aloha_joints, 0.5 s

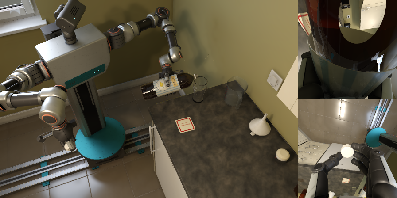R joints 127 39 -105 92 119 -98 -129, 596 -277 308, 0 0 -100, -100 1 0, 22, tips 0 -20 145, 23 18 146, 0 20 147, -23 16 146. L joints 96 99 -114 125 -131 -14 16, 498 337 160, 83 -56 -3, -9 -18 98, 59, tips 0 39 144, 23 -34 145, 0 -38 146, -23 -42 146. Torso joints 691. Base. Camera 1261 -309 1250, -54 36 -76, 59 81 -4
[1.678, 1.735, -1.986, 2.185, -2.278, -0.245, 0.287, 0.47, 0.000, 0.039, 0.144, 0.023, -0.034, 0.145, 0.000, -0.038, 0.146, -0.023, -0.042, 0.146, 2.225, 0.686, -1.837, 1.607, 2.076, -1.715, -2.244, 0.18, 0.000, -0.020, 0.145, 0.023, 0.018, 0.146, 0.000, 0.020, 0.147, -0.023, 0.016, 0.146, 0.691, 0.000, 0.000, 0.000]

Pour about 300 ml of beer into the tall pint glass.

[1.589, 1.748, -1.828, 2.230, -2.321, -0.182, 0.481, 0.35, 0.000, 0.017, 0.139, 0.023, -0.023, 0.144, 0.000, -0.023, 0.144, -0.023, -0.024, 0.144, 2.227, 0.693, -1.837, 1.616, 2.076, -1.714, -2.242, 0.06, 0.000, -0.016, 0.144, 0.023, 0.017, 0.146, 0.000, 0.015, 0.145, -0.023, 0.016, 0.146, 0.691, 0.000, 0.000, 0.001]
